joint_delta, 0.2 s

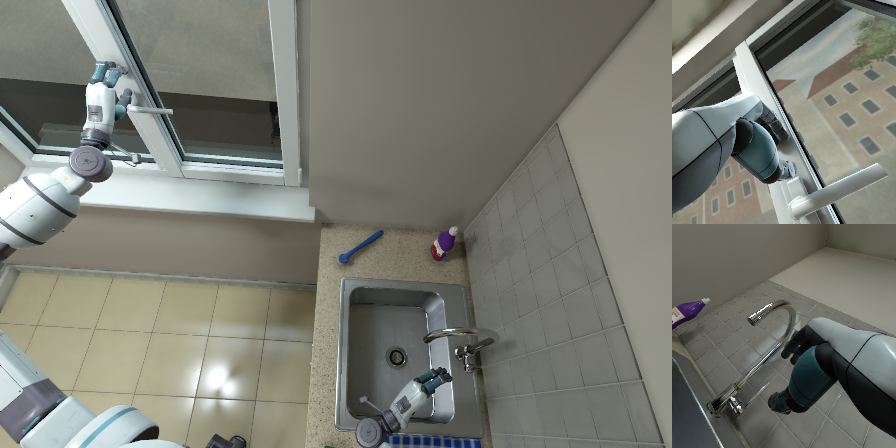R joints 108 80 -118 135 -36 -93 94, 622 -466 348, 69 -60 -40, 50 -1 87, 70, tips 22 13 154, 30 104 154, 5 103 155. L joints 0 107 33 92 -10 -38 106, 812 692 811, 87 41 -26, -24 -10 -97, 41, tips 22 -27 154, 30 -88 155, 6 -89 154. Torso joints 482. Camera 343 -168 1541, 45 17 -88, 47 -88 7

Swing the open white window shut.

R500501500502499500500501t500500500i500500500m500500500 L520474498539490480480490t500491498i500505499m500503499
